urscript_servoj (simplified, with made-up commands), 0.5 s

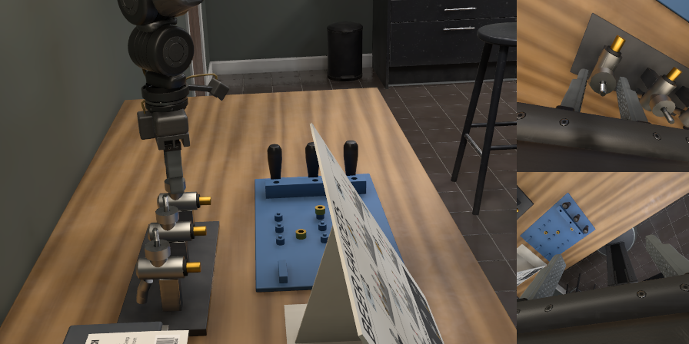R joints 150 -9 -131 96 -29 54 -158, 457 20 511, 0 0 -100, 0 -100 0, 110. L joints 79 43 -102 69 -69 -1 -29, 568 423 113, 0 0 -100, -56 83 0, 39. Torso joints 904. Camera 67 1291 552, 35 -85 -40, -93 -36 -5
right: servoj([2.6146, -0.1544, -2.2943, 1.6687, -0.5120, 0.9401, -2.7494])
right: rq_move(0)
left: servoj([1.3704, 0.7466, -1.7761, 1.2006, -1.1974, -0.0150, -0.5044])
left: rq_move(164)
set_torso([0.904])

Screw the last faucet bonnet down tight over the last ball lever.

left: servoj([1.2882, 0.7490, -1.5921, 1.1643, -1.2925, -0.1047, 0.4965])
